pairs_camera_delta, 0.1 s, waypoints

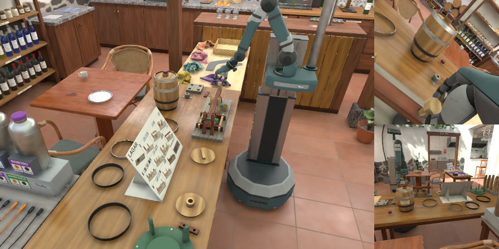R 232 -294 1936, 0 82 57, -95 -19 26, 20, tips 13 22 125, 16 72 125, 6 43 74. Base. Camera 1049, 0 -82 -57

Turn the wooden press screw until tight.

position x=+1 y=+0 z=+0 rotation rx=-0.2 ry=+0.2 rz=+0.0 grip=-20 thumb thumb_x=+2 thumb_y=+3 thumb_z=+0 index index_x=-1 index_y=-7 index_z=+0 middle middle_x=+0 middle_y=+0 middle_z=+0 | base forward=+0 left=+0 turn_left=+0.0
